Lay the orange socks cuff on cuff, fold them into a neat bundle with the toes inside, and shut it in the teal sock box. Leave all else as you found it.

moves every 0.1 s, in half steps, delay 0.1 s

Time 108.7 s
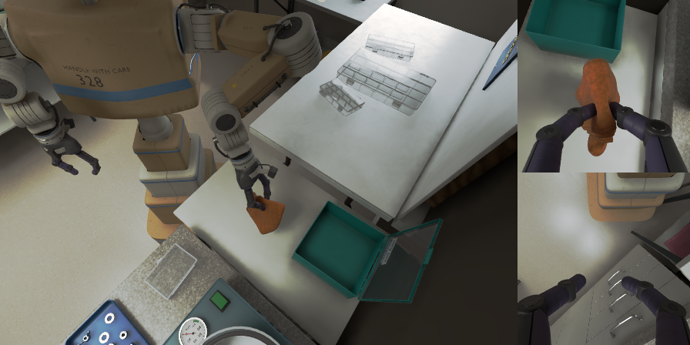C560 R368666349500600491600500502043t500470646i500529646e323572342 L504667324534587465456482412009t500512647i500486646e518578371

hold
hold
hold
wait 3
L538482492490508504500
L577468483483516509500
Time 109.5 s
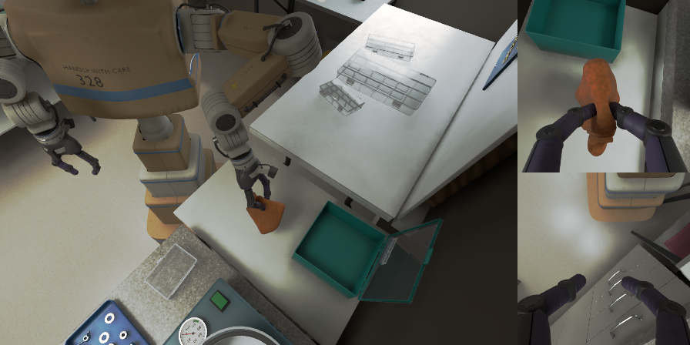C560 R368666349500600491600500502043t500470646i500529646e323572342 L504667324534587465456482412009t500512647i500486646e518578371

L597462480478520512500
L594464477478518512500e572566624
L593472467479514510500e547564598
L588486457480510509500
L584496447480506509500
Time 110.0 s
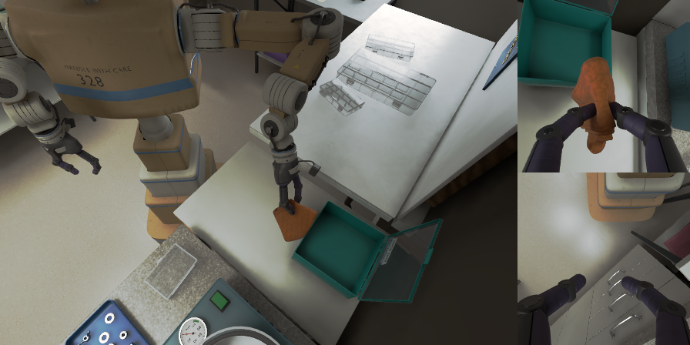C560 R369666349500600491600500502043t500470646i500529646e323572342 L526660317519583448448464423009t500512647i500486646e537590400

L582506443483502509500
L577514443485500507500
L568524446485502507500
L550542459487502507500
L532560472490500504500
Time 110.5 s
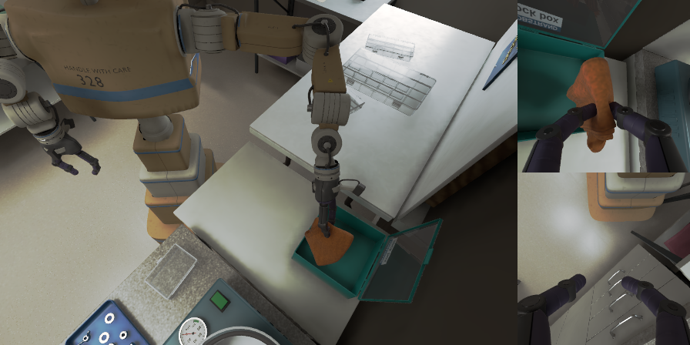C560 R368666349500600491600500502043t500470646i500529646e323572342 L548663302511576436450449430009t500512647i500486646e538594400

L519572483492500503500
L514576491494500503500
L516564507
L517552522500500500500
L519542532504502496500
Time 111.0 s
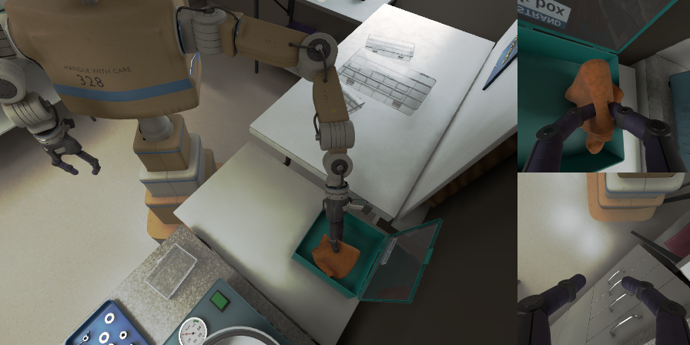C560 R368666349500600491600500502043t500470646i500529646e323572342 L556680298509573432452444433009t500512647i500486646e536601394

L522538538510502493500
L518536534517500488500
L515538528521500484500
L512538522524500481500
L509534517524498481500
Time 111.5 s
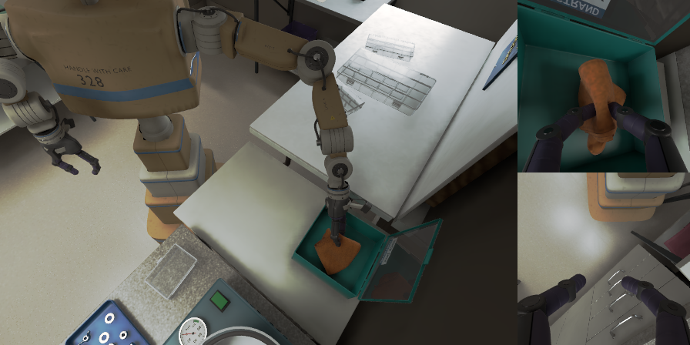C560 R368666349500600491600500502043t500470646i500529646e323572342 L562692306515579440447456428009t500512647i500486646e535604392

L503520511517498488500
L497504506507500496500
hold
hold
L499494501
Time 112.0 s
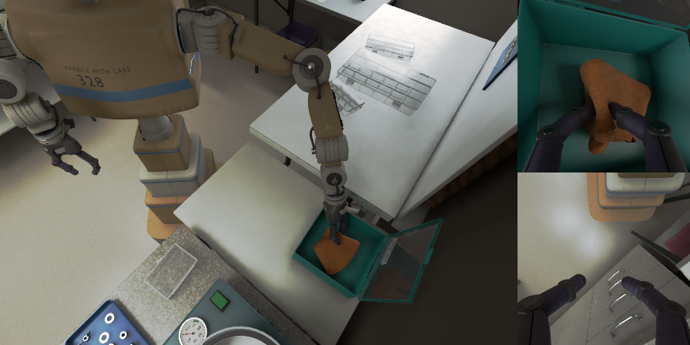C560 R368666349500600491600500502043t500470646i500529646e323572342 L563697308522584450444469423009t500511647i500486646e532605387

hold
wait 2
L497494503t500515499i500489500
L497490503t500530498i500474500
L497488503t500533497i500471499
L499482501500498500500t500519499i500481500
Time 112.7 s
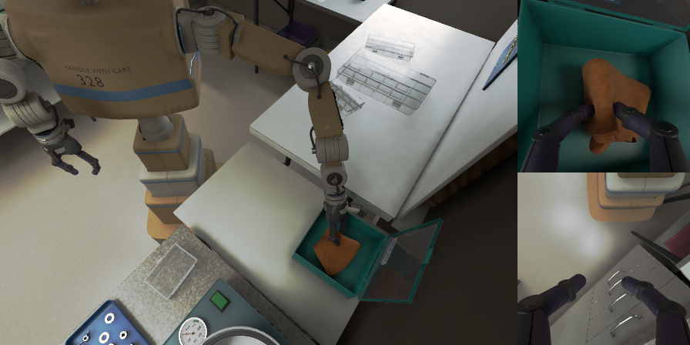C560 R368666349500600491600500502043t500470646i500529646e323572342 L563697308522584450444469423029t500524646i500478646e533605387

L499456501493490502500t500501501i500496500
L500426503486480506500t500494502i500503501
L507408501478468509500t500494501i500504500
L515406495473458510500i500503500
L527410490469448512500
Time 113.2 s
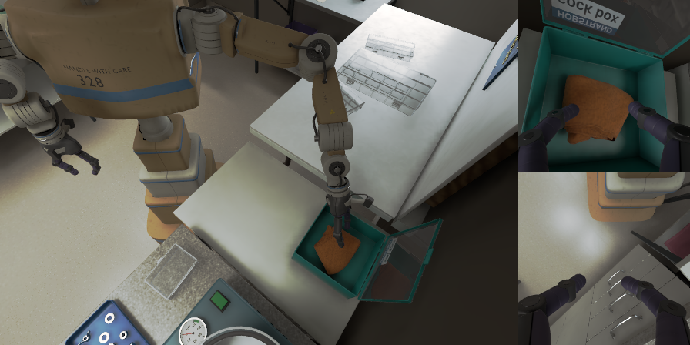C560 R368666349500600491600500502043t500470646i500529646e323572342 L564684308526580446456460420058t500537646i500463647e536600395

L534408485464442515500
L538406484459438516500
L539408485461438515500
L538408484461440515500
L538414481462442514500
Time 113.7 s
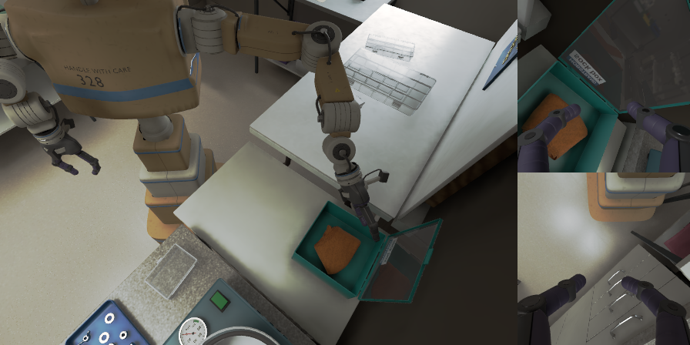C560 R368666349500600491600500502043t500470646i500529646e323572342 L574660304546566441505431427056t500536646i500464647e538597399

L543428475465446511500
L549444469471452511500
L556464462475460509500
L554478461480468506500
L532488475489482503500
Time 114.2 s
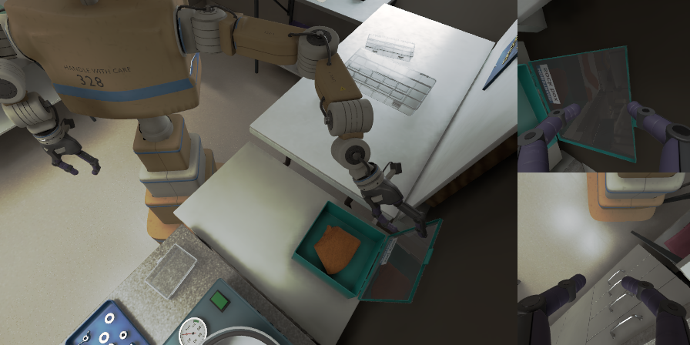C560 R368666349500600491600500502043t500470646i500529646e323572342 L587644296565556448540417460056t500536646i500464647e533595388

L510492493
L499494504499500499500
hold
hold
hold
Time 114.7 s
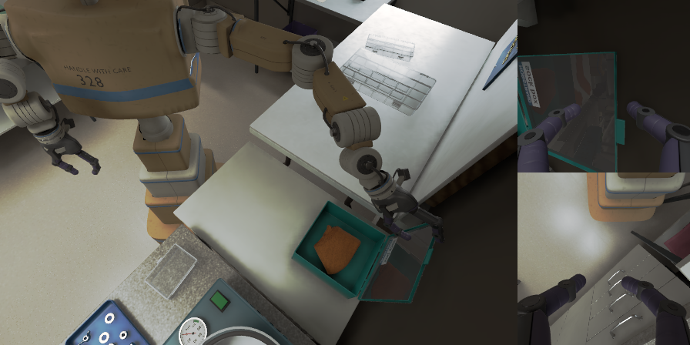C560 R368666349500600491600500502043t500470646i500529646e323572342 L592643293568555451544416468056t500536646i500464647e530595382

hold
hold
L494496503
hold
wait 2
L500508503
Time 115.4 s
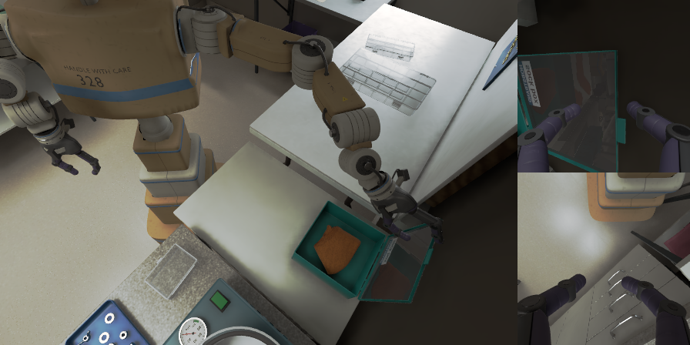C560 R368666349500600491600500502043t500470646i500529646e323572342 L592643293568555451544416468056t500536646i500464647e530595382

L501520501
L500520503
L496510504
L493500507
L489496509
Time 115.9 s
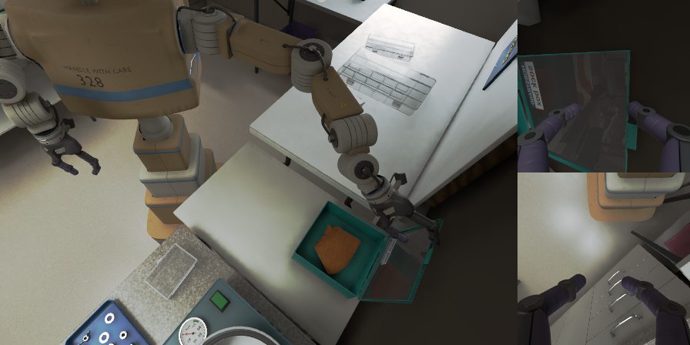C560 R368666349500600491600500502043t500470646i500529646e323572342 L592647293568554451544416468057t500538646i500464647e530597381

L478494515501500501500t500498500
L467492523
L464490526502500504500t500497500
L465488525503500506500t500496500
L476482516504500504500
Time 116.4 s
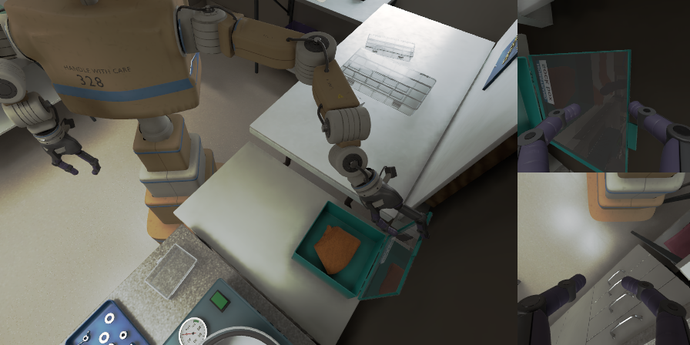C560 R368666349500600491600500502043t500470646i500529646e323572342 L586646297567556451545417467057t500538646i500464647e532596386

L490478507504500504500
L507482496
L517492488502500504500t500501500
L513510490503500506500
L501524499504500504500
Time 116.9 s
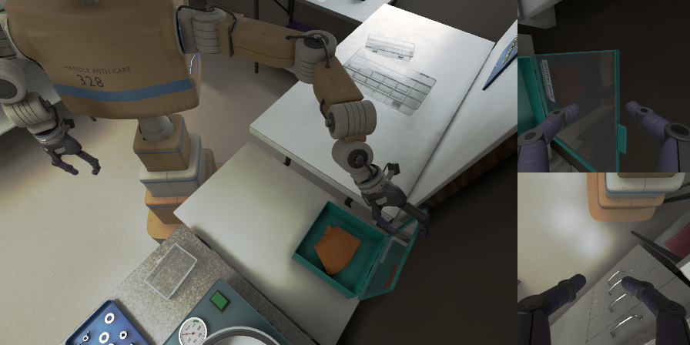C560 R368666349500600491600500502043t500470646i500529646e323572342 L587644296565560453549420465054t500535646i500464647e532594385

L479522516506500506500
L457514533506500508500
L439510547507500513500
L430514552507500513500
L426524554510500513500
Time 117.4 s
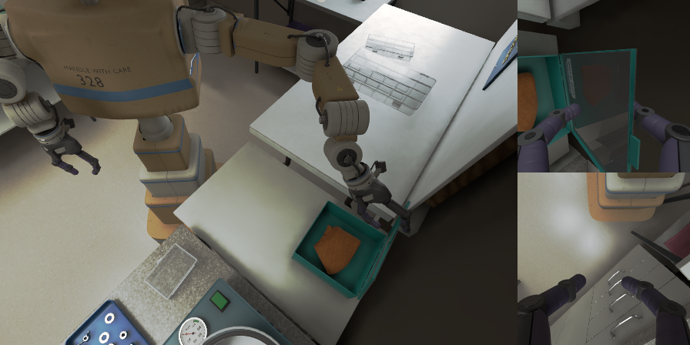C560 R368666349500600491600500502043t500470646i500529646e323572342 L578650303560567456554426461055t500536646i500464647e533595388

L429534551510500513500
L432546548510498513500
L436554547510498513500
L443564542510500513500e500506500
L450568535509500514500e496510499
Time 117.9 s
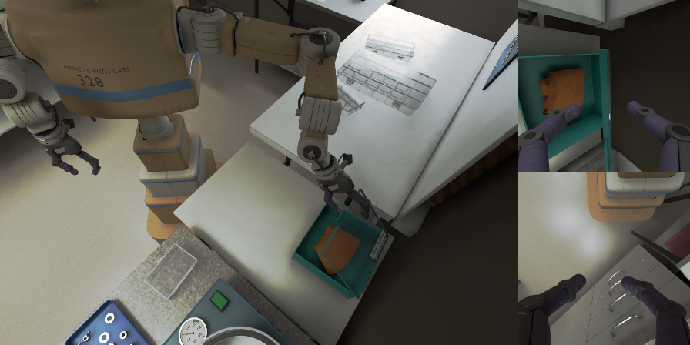C560 R368666349500600491600500502043t500470646i500529646e323572342 L561662315553576462562435455055t500536646i500464647e535597393

L465574525512500517500
L479574516513500518500
L483556512512500517500
L478536517509500514500
L461520529507502510500
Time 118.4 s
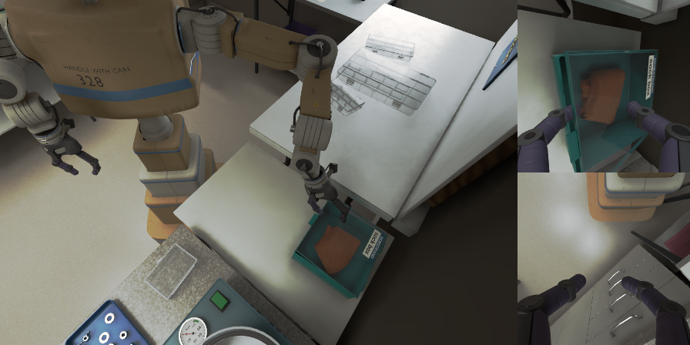C560 R369666349500600491600500502043t500470646i500529646e323572342 L554680320542586470570449450055t500536646i500464647e535601391

L451512536503500506500
L462526528
L485544513501500501500
L496546504
L499534501
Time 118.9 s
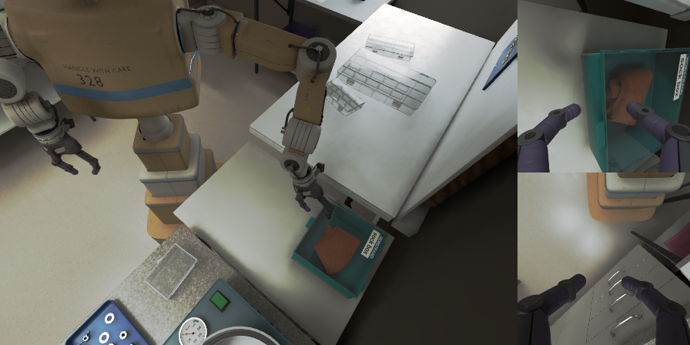C560 R368666349500600491600500502043t500470646i500529646e323572342 L546689326538588473571453448055t500536646i500464647e535603392

L499522501
L497522503
L499520501
hold
Lt500497500
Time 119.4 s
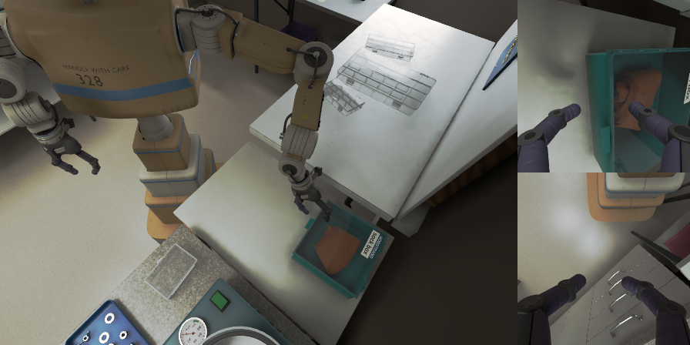C560 R368666349500600491600500502043t500470646i500529646e323572342 L546693326540587472571451449058t500539646i500464647e534606391

Lt500496501
L501504501
L501486501t500495501
L501464501
L499438501t500496500
L493420504t500500499
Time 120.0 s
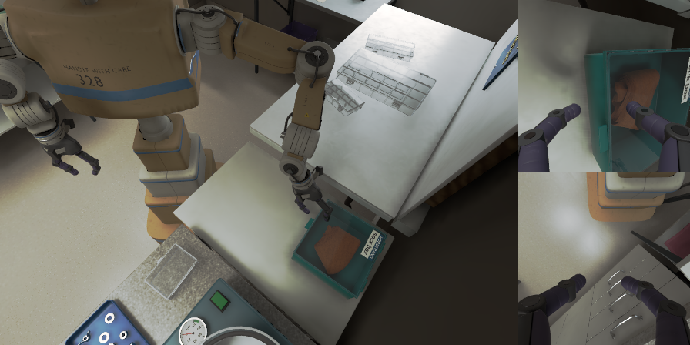C560 R369666348500600491600500502043t500470646i500529646e323572342 L546691326539588472571452448054t500535646i500464647e535605392

L475420509t500502500
L458426512e497468489
Re503502500 L449430512t500502500e494464486
L452434512e490454482
L469458509e493466487
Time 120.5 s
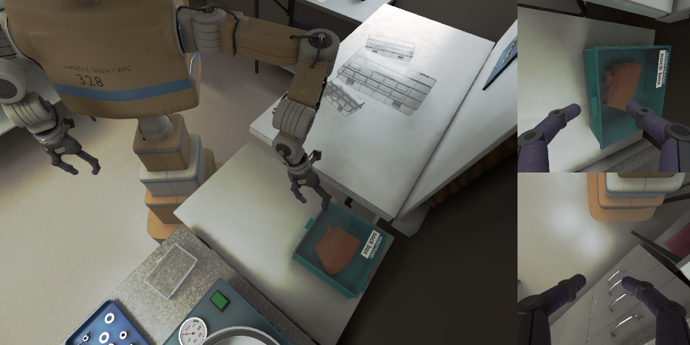C560 R368666349500600491600500502043t500470646i500529646e323572342 L539672328538588472571453448055t500536646i500464647e535597392

L487480505e496482493
L496494504
hold
hold
hold
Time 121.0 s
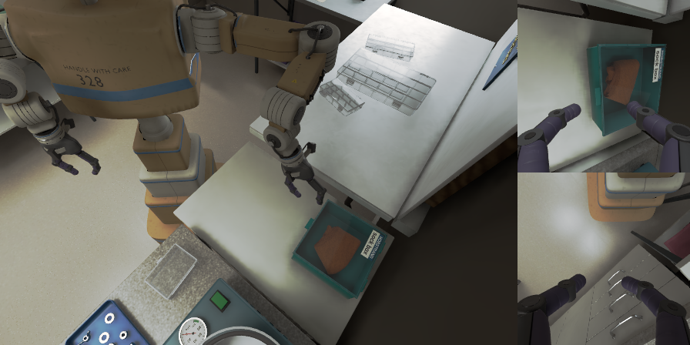C560 R369666349500600491600500502043t500470646i500529646e323572342 L536667329538588473571453448056t500536646i500464647e534592391

hold
hold
hold
hold
hold
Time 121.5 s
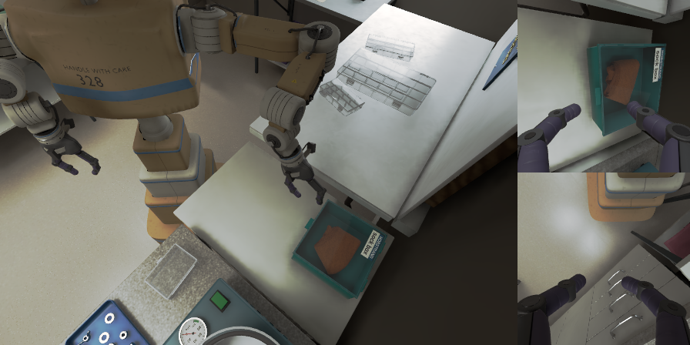C560 R368666349500600491600500502043t500470646i500529646e323572342 L536667329538588473571453448056t500536646i500464647e534592391

hold
hold
hold
hold
hold
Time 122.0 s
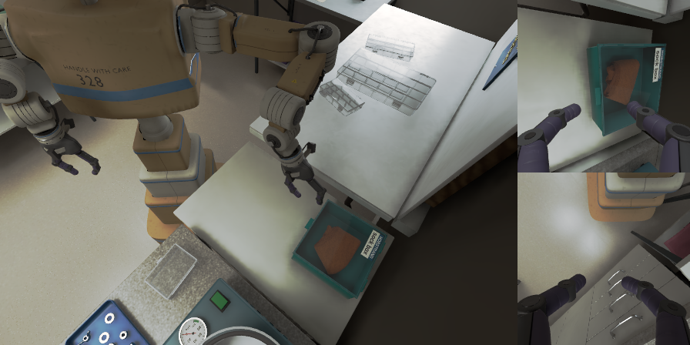C560 R368666349500600491600500502043t500470646i500529646e323572342 L536667329538588473571453448056t500536646i500464647e534592391

done
